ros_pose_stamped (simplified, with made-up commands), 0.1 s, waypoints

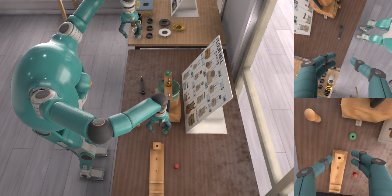R 548 -207 118, 0 0 -100, 98 20 0, 45, tips 0 -34 146, 12 28 147, -12 28 147. L 398 236 354, 0 0 -100, -96 -27 0, 36, tips 0 26 145, 12 -26 147, -12 -26 146. Base. Camera 549 -874 1221, -5 62 -79, 100 3 -3
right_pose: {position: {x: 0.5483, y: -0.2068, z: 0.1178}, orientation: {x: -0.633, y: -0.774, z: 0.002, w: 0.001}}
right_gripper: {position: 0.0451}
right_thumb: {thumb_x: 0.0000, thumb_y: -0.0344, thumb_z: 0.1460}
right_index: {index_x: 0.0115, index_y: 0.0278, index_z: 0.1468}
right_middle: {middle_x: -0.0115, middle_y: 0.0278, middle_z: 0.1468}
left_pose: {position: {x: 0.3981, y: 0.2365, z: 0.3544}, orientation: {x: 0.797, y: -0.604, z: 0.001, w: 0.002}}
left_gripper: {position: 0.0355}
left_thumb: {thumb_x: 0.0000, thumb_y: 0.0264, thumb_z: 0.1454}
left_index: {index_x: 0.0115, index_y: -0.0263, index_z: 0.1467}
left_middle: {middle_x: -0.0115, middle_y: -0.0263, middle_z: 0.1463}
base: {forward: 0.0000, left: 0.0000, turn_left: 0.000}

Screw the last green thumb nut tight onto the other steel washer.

right_pose: {position: {x: 0.5735, y: -0.1713, z: 0.0736}, orientation: {x: -0.630, y: -0.776, z: -0.002, w: -0.002}}
right_gripper: {position: 0.0347}
right_thumb: {thumb_x: 0.0000, thumb_y: -0.0275, thumb_z: 0.1460}
right_index: {index_x: 0.0115, index_y: 0.0260, index_z: 0.1467}
right_middle: {middle_x: -0.0115, middle_y: 0.0260, middle_z: 0.1468}
left_pose: {position: {x: 0.3883, y: 0.2442, z: 0.3494}, orientation: {x: 0.799, y: -0.602, z: -0.001, w: 0.005}}
left_gripper: {position: 0.0357}
left_thumb: {thumb_x: 0.0000, thumb_y: 0.0259, thumb_z: 0.1452}
left_index: {index_x: 0.0115, index_y: -0.0265, index_z: 0.1465}
left_middle: {middle_x: -0.0115, middle_y: -0.0261, middle_z: 0.1464}
base: {forward: -0.0003, left: -0.0001, turn_left: 0.000}
